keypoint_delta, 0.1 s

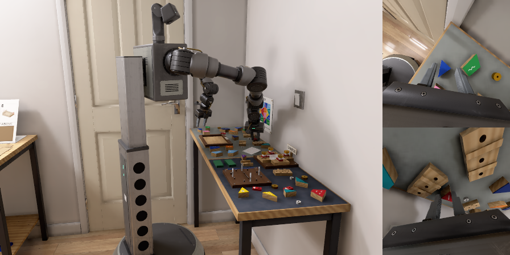R 396 499 1772, 19 87 45, -92 0 39, 25. L 64 472 2057, -19 93 32, 86 0 50, 45. Base. Camera 527, 0 23 97, 100 1 0

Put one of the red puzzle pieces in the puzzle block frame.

R499495500496499502505499498 L500500500 B500500500
